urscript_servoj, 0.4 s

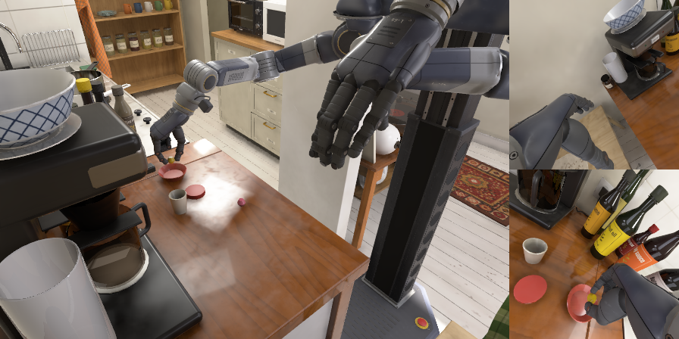R joints 63 68 -78 81 50 -64 27, 589 -380 979, 0 0 -100, 98 -18 0, 8, tips 15 31 124, 15 63 124, 7 44 66, -10 42 59, -22 40 54. L joints -39 96 48 81 -65 -103 -32, 563 165 1269, 0 0 -100, -100 0 0, 96, tips 15 12 123, 21 -106 124, 4 -106 125, -13 -107 122, -28 -104 102. Torso joints 633. Camera 881 381 1462, -51 -66 -56, -79 61 -1
servoj([1.0977, 1.1862, -1.3539, 1.4216, 0.8744, -1.1224, 0.4732]) # right
rq_move(235) # right
set_thumb([0.015, 0.031, 0.124]) # right
set_index([0.015, 0.063, 0.124]) # right
set_middle([0.007, 0.044, 0.066]) # right
set_ring([-0.010, 0.042, 0.059]) # right
set_little([-0.022, 0.040, 0.054]) # right
servoj([-0.6754, 1.6842, 0.8329, 1.4155, -1.1280, -1.8017, -0.5662]) # left
rq_move(0) # left
set_thumb([0.015, 0.012, 0.123]) # left
set_index([0.021, -0.106, 0.124]) # left
set_middle([0.004, -0.106, 0.125]) # left
set_ring([-0.013, -0.107, 0.122]) # left
set_little([-0.028, -0.104, 0.102]) # left
set_torso([0.633])

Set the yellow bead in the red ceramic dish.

servoj([1.1009, 1.1562, -1.3911, 1.4036, 0.8488, -1.0749, 0.4794]) # right
rq_move(255) # right
set_thumb([0.015, 0.034, 0.123]) # right
set_index([0.016, 0.059, 0.124]) # right
set_little([-0.021, 0.040, 0.053]) # right
servoj([-0.6747, 1.6868, 0.8317, 1.4128, -1.1290, -1.8029, -0.5652]) # left
set_torso([0.632])
